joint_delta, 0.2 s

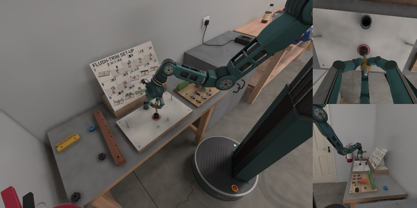R joints -15 26 84 13 -72 161, 562 154 119, 0 0 -100, -82 -57 0, 16, tips 0 -14 152, 14 8 151, -16 9 151. Torso joints 788. Base. Camera 340 663 709, 27 -63 -72, -94 -35 -5

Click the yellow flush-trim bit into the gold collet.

R497501479503523496485t500525485i471483478m530482478 B500500500
